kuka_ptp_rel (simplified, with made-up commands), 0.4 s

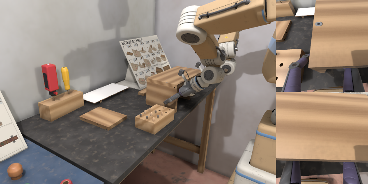R joints 80 -4 -128 94 -66 -63 -74, 455 -98 52, 77 0 -64, 0 -100 0, 35, tips 0 -26 146, 0 26 146. L joints 79 -5 -126 91 -66 -62 -76, 455 82 51, 77 0 -64, 0 -100 0, 35, tips 0 26 146, 0 -25 147. Torso joints 530. Base. Camera 18 873 430, 57 -74 -36, -79 -62 0

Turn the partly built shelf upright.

R: PTP_REL {A1 -8.02, A2 -1.35, A3 -1.14, A4 -8.58, A5 -1.33, A6 -19.77, A7 0.85}
R: GRIP(0.0)
R: SET_thumb({thumb_x 0.0, thumb_y 13.4, thumb_z -4.1})
R: SET_index({index_x 0.0, index_y -19.2, index_z -6.3})
L: PTP_REL {A1 -7.37, A2 -1.81, A3 -2.52, A4 -8.43, A5 0.84, A6 -19.03, A7 -0.14}
L: GRIP(0.0)
L: SET_thumb({thumb_x 0.0, thumb_y -12.4, thumb_z -3.6})
L: SET_index({index_x 0.0, index_y 19.4, index_z -6.3})
SET_torso({t1 1.0})
